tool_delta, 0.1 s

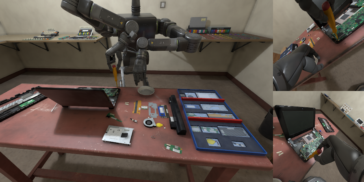R -128 253 628, -3 99 -13, -96 -7 -28, 7, tips 15 31 124, 15 61 126, 7 45 63, -10 43 56, -22 41 51. L -3 356 656, 0 100 0, 18 0 98, 9, tips 15 -30 125, 15 -64 126, 6 -43 75, -10 -40 66, -21 -39 60. Base. Camera 399, -1 54 84, 100 2 0

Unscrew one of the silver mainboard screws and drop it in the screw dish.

R500502501500500500493t502509498i502489497m500500500r500499501l500500500 L500500500t500500500i500500500m500500500r500501499l500500499 B500500500
